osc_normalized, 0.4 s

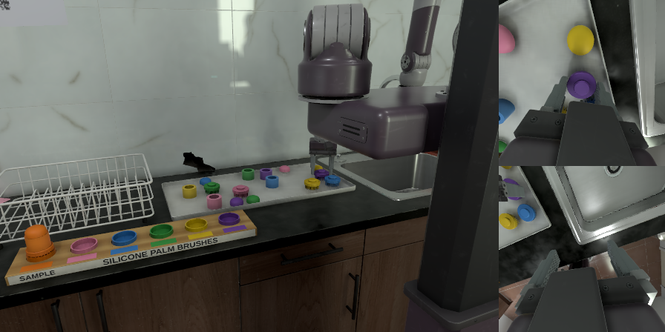R 327 -246 200, 12 -2 -99, -21 -98 0, 94. L 531 -94 35, 9 -5 -99, -51 -86 0, 54. Base. Camera -492 554 451, 89 -32 -31, -34 -94 -2

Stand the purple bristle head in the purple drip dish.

[0.000, 0.000, 0.000, 0.000, 0.000, 0.000, -1.00, 0.003, -0.003, 0.058, 0.002, 0.003, 0.000, -0.05, 0.000, 0.000, 0.000]
